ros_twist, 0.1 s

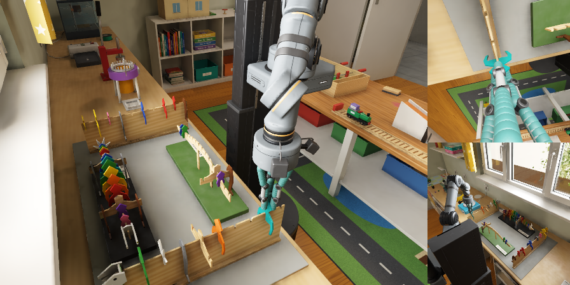R 492 -362 176, 0 0 -100, -87 -50 0, 9. Base. Camera 898 -714 710, -74 37 -56, 44 90 0

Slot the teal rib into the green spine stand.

twist: {linear: {x: -0.001, y: 0.001, z: 0.047}, angular: {x: 0.00, y: 0.00, z: 0.00}}
gripper: {position: 0.000}
cmd_vel: {linear: {x: 0.000, y: 0.000}, angular: {z: 0.00}}
